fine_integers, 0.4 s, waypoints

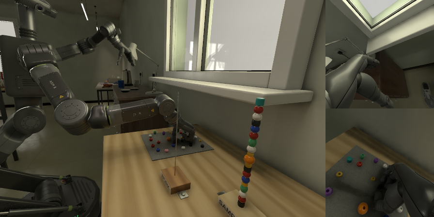R 477 -619 3, 6 13 -99, 91 -41 0, 15, tips 17 25 107, 17 68 107, 6 43 74, -10 40 66, -22 39 59. L 497 -86 362, 0 0 -100, -100 0 0, 96, tips 15 12 123, 21 -106 124, 4 -106 125, -13 -107 122, -28 -104 102. Camera -2 -1010 315, 65 72 -25, 74 -67 2
47730,-61895,261,-25669,-16642,-1837,1549,1680,2542,10658,1726,6841,10737,637,4342,7422,-1000,4002,6587,-2155,3893,5941,49689,-8627,36207,22213,-22213,-51,9600,1507,1197,12309,2108,-10567,12423,399,-10621,12529,-1252,-10687,12155,-2814,-10439,10221

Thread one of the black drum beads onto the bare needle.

47738,-61907,-47,-25689,-16635,-1828,1428,1726,2779,10655,1775,6597,10740,625,4347,7469,-1010,3948,6638,-2108,3880,5894,49658,-8590,36241,22216,-22209,-22,9600,1507,1197,12309,2108,-10567,12423,399,-10621,12529,-1252,-10688,12155,-2814,-10439,10221
